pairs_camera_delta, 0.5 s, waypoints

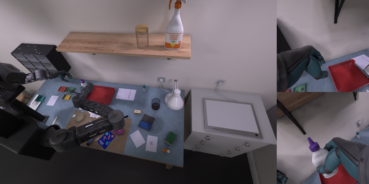R -461 -59 1157, -49 -33 81, 80 -53 27, 40, tips 15 15 124, 21 68 125, 4 72 125, -12 75 121. L -647 -120 1245, 56 55 63, -23 82 -52, 29, tips 15 -25 125, 21 -69 125, 4 -69 125, -12 -69 122. Base. Camera 1181, -10 -57 -82

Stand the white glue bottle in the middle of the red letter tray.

R: position x=+11 y=+70 z=+101 grip=-15 thumb thumb_x=+1 thumb_y=+27 thumb_z=-6 index index_x=-1 index_y=-14 index_z=-4 middle middle_x=+0 middle_y=-8 middle_z=-2 ring ring_x=+0 ring_y=-3 ring_z=+0 | L: position x=+11 y=+70 z=+102 grip=-1 index index_x=+0 index_y=+0 index_z=+0 middle middle_x=+0 middle_y=+0 middle_z=+0 ring ring_x=+0 ring_y=+0 ring_z=+0 | base forward=+0 left=+0 turn_left=+0.0
